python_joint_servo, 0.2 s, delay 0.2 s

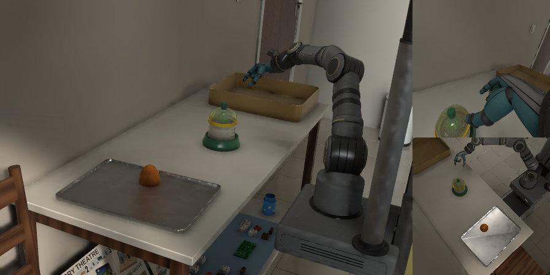R joints 75 40 31 65 28 43 -7, 502 -411 246, 52 43 -74, 64 -77 1, 33, tips 13 8 104, 12 70 106, 5 37 62. Torso joints 458. Base. Camera -130 1354 782, 38 -85 -38, -90 -43 6
arm.servo_j([1.313, 0.698, 0.538, 1.141, 0.484, 0.747, -0.120])
arm.gripper.move(0.033)
arm.move_thumb(0.013, 0.008, 0.104)
arm.move_index(0.012, 0.070, 0.106)
arm.move_middle(0.005, 0.037, 0.062)
torso.move(0.458)
base.move(0.000, 0.000, 0.000)

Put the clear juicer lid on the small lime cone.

finish()
